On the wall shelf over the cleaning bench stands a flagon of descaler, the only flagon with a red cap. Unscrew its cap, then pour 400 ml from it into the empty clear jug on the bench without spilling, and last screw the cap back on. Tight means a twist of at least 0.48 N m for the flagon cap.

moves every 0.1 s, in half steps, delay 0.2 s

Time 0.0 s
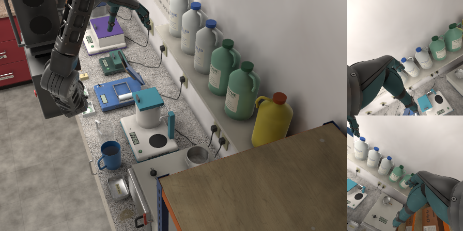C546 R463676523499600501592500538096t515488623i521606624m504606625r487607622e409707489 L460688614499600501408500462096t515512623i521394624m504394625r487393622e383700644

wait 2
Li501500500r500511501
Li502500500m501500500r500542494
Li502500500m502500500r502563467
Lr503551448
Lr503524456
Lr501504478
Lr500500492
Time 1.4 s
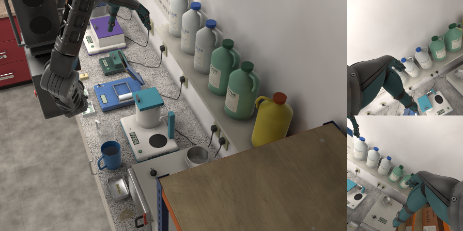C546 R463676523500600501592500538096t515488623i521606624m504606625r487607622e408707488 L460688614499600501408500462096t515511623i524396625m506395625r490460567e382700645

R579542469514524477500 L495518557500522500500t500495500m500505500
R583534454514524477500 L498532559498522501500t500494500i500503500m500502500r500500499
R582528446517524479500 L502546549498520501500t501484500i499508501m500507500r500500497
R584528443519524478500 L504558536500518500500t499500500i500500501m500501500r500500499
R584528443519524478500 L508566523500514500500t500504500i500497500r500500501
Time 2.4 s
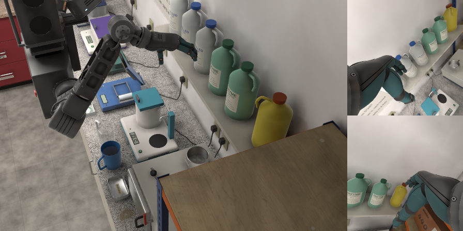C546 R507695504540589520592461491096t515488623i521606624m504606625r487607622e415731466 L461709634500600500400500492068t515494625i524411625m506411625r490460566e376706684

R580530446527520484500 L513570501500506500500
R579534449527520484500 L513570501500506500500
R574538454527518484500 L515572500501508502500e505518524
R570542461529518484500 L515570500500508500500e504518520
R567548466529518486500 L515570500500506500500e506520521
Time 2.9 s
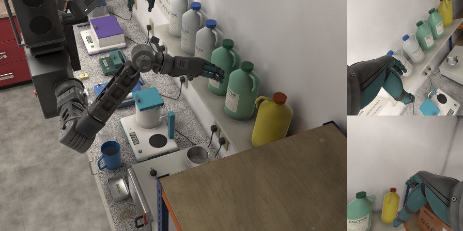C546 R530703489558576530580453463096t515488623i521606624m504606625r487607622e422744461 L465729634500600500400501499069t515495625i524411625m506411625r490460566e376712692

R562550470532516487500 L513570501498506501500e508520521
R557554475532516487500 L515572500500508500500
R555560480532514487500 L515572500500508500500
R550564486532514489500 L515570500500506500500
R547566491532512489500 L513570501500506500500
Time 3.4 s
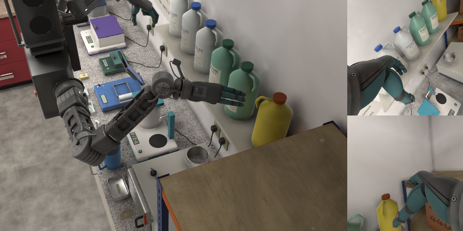C546 R548716481572557539567458438096t515488623i521606624m504606625r487607622e431760459 L468748634500600500400500506069t515495625i524411625m506411625r490460566e378717698

R545572498534512488500 L513570501500508500500e510518512
R540578501535510490500 L513570501500508500500e512518511
R535582505535510490500 L515570500500506500500e515518510
R531584508535508490500 L515570500500506500500e517520510
R529586513533508491500 L513562501500506500500e515520508
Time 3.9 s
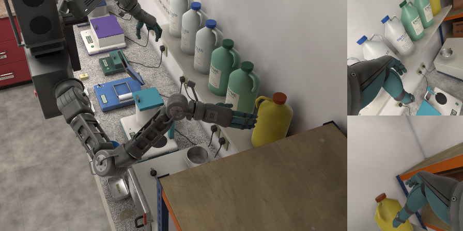C546 R561734480582536545555474421096t515488623i521606624m504606625r487607622e445789467 L472767634500600500401500513069t515495625i524411625m506411625r490460566e382723702

R523584516531506491500 L511554501500506500500e512518507
R518574518527504492500 L509544502500504500500e512514505
R513560517522502496500 L506536500500504500500e509510504
R507538510513502496500 L504524499
R503516503506502498500 L502510499
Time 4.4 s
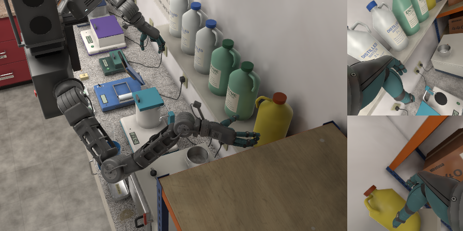C546 R567755483587515548549495413096t515488623i521606624m504606625r487607622e447812478 L475783634500600500402500518069t515495625i524411625m506411625r490460566e386727704

hold
hold
hold
Rt500499499i500502499
Rt500492497i500509496m500505498r500502499
Rt500484492i500517490m500514492r500510495
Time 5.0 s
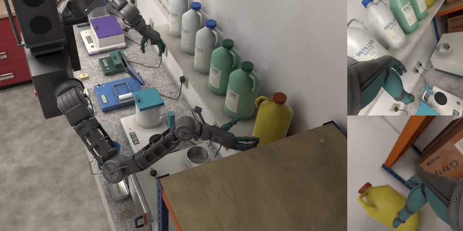C546 R568760484587511547548500412096t515488623i521606624m504606625r487607622e447816481 L475786634500600500402500519069t515495625i524411625m506411625r490460566e387728704

Rt500480486i500521486m500518487r500518489
Rt499484487i500518486m500517487r500518487
Rt497491491i500509490m500512490r500511491
Rt500496496i500505495r500508493
Ri500502498
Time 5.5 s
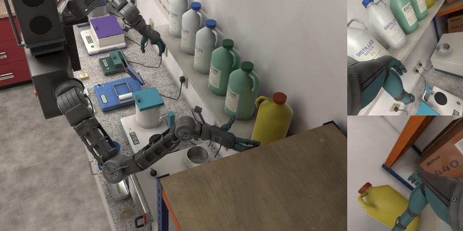C546 R568760484587511547548500412096t515468611i521625613m504624613r487623612e447816481 L475786634500600500402500519069t515495625i524411625m506411625r490460566e387728704

Rr500503497
R513502509
R535504519e519486507
R554504530
R567502537
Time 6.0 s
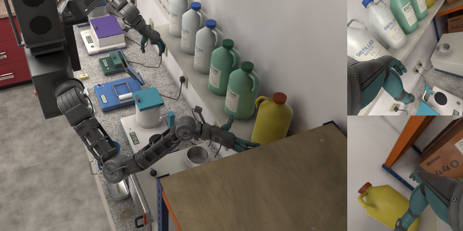C546 R569760485587511547548500412096t515464607i521630607m504631608r487631605e448816481 L475786634500600500402500519069t515495625i524411625m506411625r490460566e387728704

R572502540
R571502538
R561500533
R547500526
R532500518
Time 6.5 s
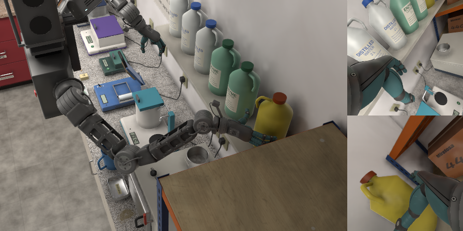C546 R587761495587511548548500412096t515464607i521630607m504631608r487631604e460810490 L475786634500600500402500519069t515495625i524411625m506411625r490460566e387728704

R520500511
R512500505
R507500502
hold
Rt500500499
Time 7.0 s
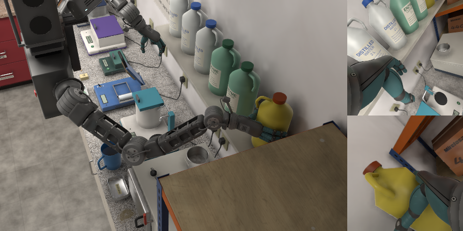C546 R595761499587511548548500412096t515464607i521630607m504631608r487631604e465807497 L475786634500600500402500519069t515495625i524411625m506411625r490460566e387728704

hold
hold
R497500497
R495498495t500501501
R495498495
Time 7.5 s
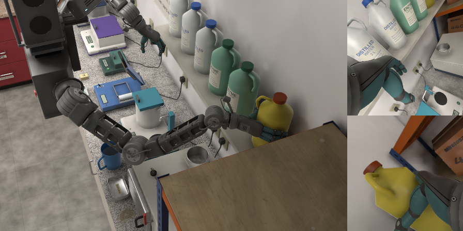C546 R595761500587511547548499412096t515463605i521630607m504631608r487631604e466806497 L475786634500600500402500519069t515495625i524411625m506411625r490460566e387728704

R495498495
R495498497
hold
hold
Rt500504504i500494505m500495504r500495504
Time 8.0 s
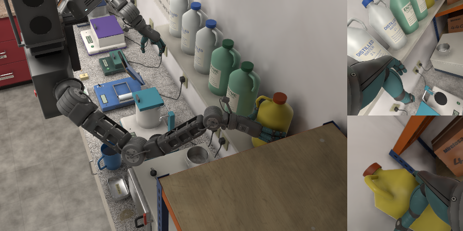C546 R594760499587511547548500412096t515464606i521630607m504631608r487631604e465807496 L475786634500600500402500519069t515495625i524411625m506411625r490460566e387728704

Rt500504505
Ri500494505m500495504r500495504
Rt500503503i500494505m500495504r500496504
Rt500503502i500494504m500495504r500496504
Rt500503502i500494504m500495504r500495504
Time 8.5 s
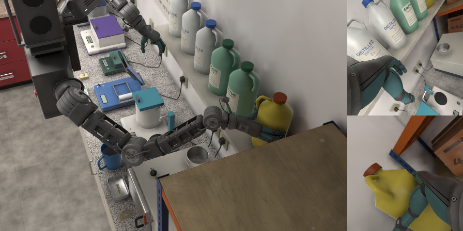C546 R594760499587511547548500412096t515468611i521624612m504626612r487626608e465807496 L475786634500600500402500519069t515495625i524411625m506411625r490460566e387728704

Rt500503502i500499500m500495504r500494504
Rt500503502m500495504r500494504
Rt500503502m500495504r500495504
Rt500503502m500499500r500500501
Rt500503502m500500499r500500499
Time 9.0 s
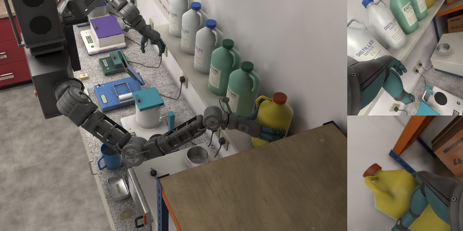C546 R594760499587511547548500412096t515473614i521621614m504619618r487619614e465807496 L475786634500600500402500519069t515495625i524411625m506411625r490460566e387728704

Rt500504502
Rt500504502
Ri501500500
Rt500502501i501500500r500501500
Ri500500501
Ri499500500
Rt500507502i499494503m500496501r500498501
Rt501526506i499484506m500490502r500495502
Rt503544506i499475508m500484503r500492503
Rt503546503i499473507m500483503r500492503
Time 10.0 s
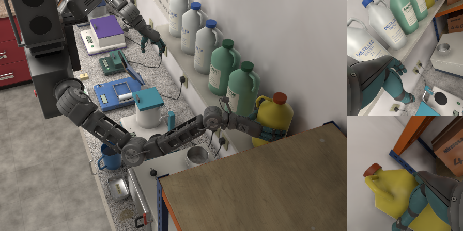C546 R594760499587511547548500412096t515480618i521622614m504619618r487620614e465807496 L475786634500600500402500519069t515495625i524411625m506411625r490460566e387728704

Ri500473507m500482503r501492503
hold
hold
Ri499475507m500483503
hold
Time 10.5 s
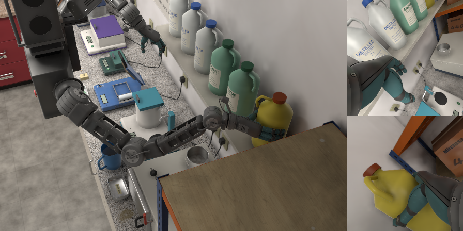C546 R594760499587511547548499412096t516489622i521617616m504616618r488616615e465807496 L475786634500600500402500519069t515495625i524411625m506411625r490460566e387728704

R502494501502500499500
R504490501504500499500t501544501
R504486501e504490499
R504482501503500497500
R502480499
